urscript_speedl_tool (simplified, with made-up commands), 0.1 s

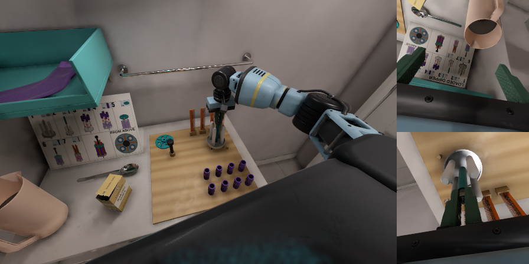R 92 466 532, -1 100 0, -98 -1 -21, 8. L -449 211 106, -16 91 39, -93 0 -37, 110. Base. Camera 642, 0 71 70, 100 0 0

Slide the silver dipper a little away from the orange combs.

right: speedl(in_tool([-0.005, -0.004, -0.002, 0.00, 0.00, 0.00]), a=5)
right: rq_move(186)
left: speedl(in_tool([0.000, 0.000, 0.000, 0.00, 0.00, 0.00]), a=5)
left: rq_move(0)
set_base([0.000, 0.000, 0.00])
